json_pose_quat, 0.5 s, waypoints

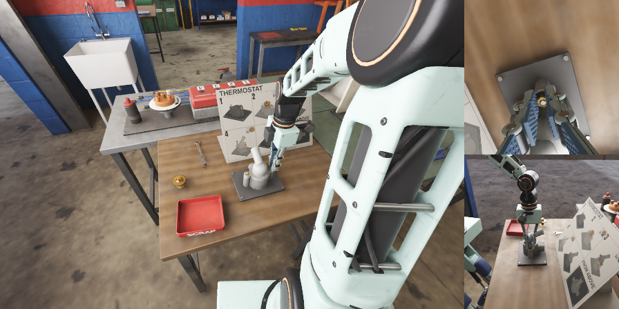R 450 -26 958, 0 -1 -100, -97 -22 0, 12. Base. Camera 1 133 1459, 71 -1 -71, -2 -100 0
{"arm": {"position": [0.450, -0.026, 0.958], "rotation": [0.002, 0.782, -0.623, 0.002], "gripper": 0.012}, "base": [0.000, 0.000, 0.000]}

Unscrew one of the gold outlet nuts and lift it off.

{"arm": {"position": [0.455, -0.020, 0.958], "rotation": [0.001, 0.990, -0.140, 0.000], "gripper": 0.022}}
